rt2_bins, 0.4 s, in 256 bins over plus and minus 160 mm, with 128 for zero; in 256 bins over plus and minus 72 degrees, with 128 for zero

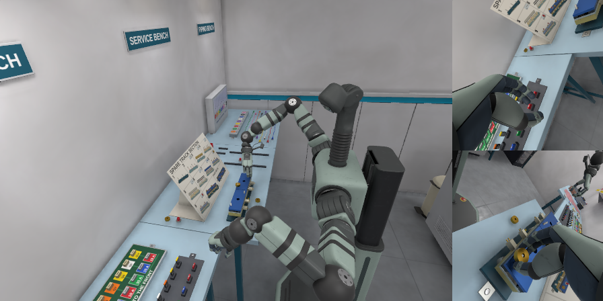R 442 -197 86, 0 0 -100, -15 99 0, 17, tips 11 24 104, 20 54 105, 6 53 105, -9 34 51. L 429 373 152, 0 0 -100, -90 43 0, 24, tips 13 -21 104, 19 -57 105, 5 -57 105, -8 -34 55. Base. Camera 234 893 842, 26 -84 -48, -96 -26 -6

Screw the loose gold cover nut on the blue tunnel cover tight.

0 128 128 127 128 127 43 249 129 133 126 128 125 127 127 126 127 128 129 126 128 127 128 128 128 128 179 128 128 128 128 128 128 128 128 128 128 128 128 128 128 128
